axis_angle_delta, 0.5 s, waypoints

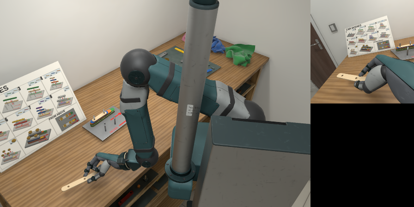R 21 490 72, -56 61 -55, 74 67 0, 7, tips 16 31 124, 16 61 125, 6 45 63. Base. Camera -554 213 924, 77 6 -64, 10 -99 3

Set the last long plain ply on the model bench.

position: 1.4 -1.5 -5.3; rotation: 0.02 -0.57 -0.82 1.3; gripper: 0.0; thumb: 0.2 1.7 -0.5; index: 0.3 -1.6 -0.6; middle: 0.0 0.0 0.0
base: 0.0 0.0 0.0
